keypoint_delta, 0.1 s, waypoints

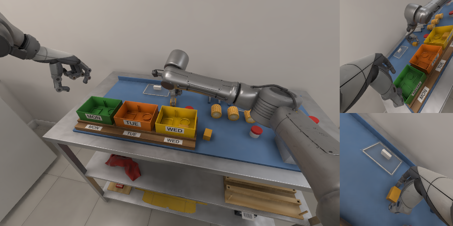R 19 450 591, -2 98 -21, 11 21 97, 34, tips 13 16 134, 16 85 135, 7 47 80, -11 43 71. L -325 277 445, 0 100 0, -58 0 -82, 30, tips 14 -19 122, 17 -83 124, 7 -47 80, -11 -44 71. Base. Head 0 42. Camera 487, 0 67 74, 100 0 0

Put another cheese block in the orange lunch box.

R500500501501500503500499494t500503500i500497500m500500500r500500499 L501500501501499502497500494t500500500i500499500m499500500r500500500 B500500500
